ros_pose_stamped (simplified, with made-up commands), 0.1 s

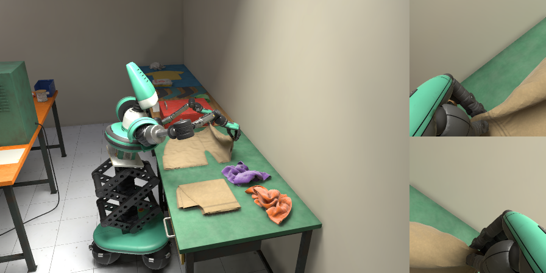R 639 -264 957, 19 -3 -98, 97 -16 19, 0, tips 17 37 125, 21 52 126, 3 48 126, -12 47 121, -27 49 109. L 666 159 883, 20 -3 -98, -97 15 -20, 1, tips 14 -34 125, 21 -50 126, 6 -51 127, -12 -47 122, -27 -49 109. Base. Camera -273 -1863 1841, 36 83 -43, 92 -40 1
right_pose: {position: {x: 0.6388, y: -0.2642, z: 0.9575}, orientation: {x: 0.760, y: 0.642, z: 0.065, w: 0.073}}
right_gripper: {position: 0.0000}
right_thumb: {thumb_x: 0.0173, thumb_y: 0.0374, thumb_z: 0.1248}
right_index: {index_x: 0.0212, index_y: 0.0523, index_z: 0.1261}
right_middle: {middle_x: 0.0028, middle_y: 0.0481, middle_z: 0.1258}
right_ring: {ring_x: -0.0125, ring_y: 0.0466, ring_z: 0.1212}
right_little: {little_x: -0.0273, little_y: 0.0490, little_z: 0.1092}
left_pose: {position: {x: 0.6659, y: 0.1586, z: 0.8827}, orientation: {x: -0.646, y: 0.757, z: -0.077, w: 0.067}}
left_gripper: {position: 0.0013}
left_thumb: {thumb_x: 0.0143, thumb_y: -0.0342, thumb_z: 0.1248}
left_index: {index_x: 0.0210, index_y: -0.0501, index_z: 0.1256}
left_middle: {middle_x: 0.0060, middle_y: -0.0510, middle_z: 0.1267}
left_ring: {ring_x: -0.0124, ring_y: -0.0467, ring_z: 0.1219}
left_little: {little_x: -0.0272, little_y: -0.0491, little_z: 0.1092}
base: {forward: 0.0000, left: 0.0000, turn_left: 0.000}

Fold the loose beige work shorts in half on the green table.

right_pose: {position: {x: 0.6333, y: -0.2635, z: 0.9780}, orientation: {x: 0.760, y: 0.642, z: 0.065, w: 0.074}}
right_thumb: {thumb_x: 0.0205, thumb_y: 0.0751, thumb_z: 0.1048}
right_index: {index_x: 0.0186, index_y: 0.0303, index_z: 0.1159}
right_middle: {middle_x: 0.0053, middle_y: 0.0367, middle_z: 0.1194}
right_ring: {ring_x: -0.0124, ring_y: 0.0464, ring_z: 0.1211}
right_little: {little_x: -0.0271, little_y: 0.0495, little_z: 0.1092}
left_pose: {position: {x: 0.6657, y: 0.1588, z: 0.8830}, orientation: {x: -0.645, y: 0.757, z: -0.077, w: 0.067}}
left_gripper: {position: 0.0000}
left_thumb: {thumb_x: 0.0200, thumb_y: -0.0733, thumb_z: 0.1058}
left_index: {index_x: 0.0182, index_y: -0.0280, index_z: 0.1152}
left_middle: {middle_x: 0.0049, middle_y: -0.0376, middle_z: 0.1194}
left_little: {little_x: -0.0271, little_y: -0.0491, little_z: 0.1092}
base: {forward: 0.0001, left: 0.0000, turn_left: 0.000}
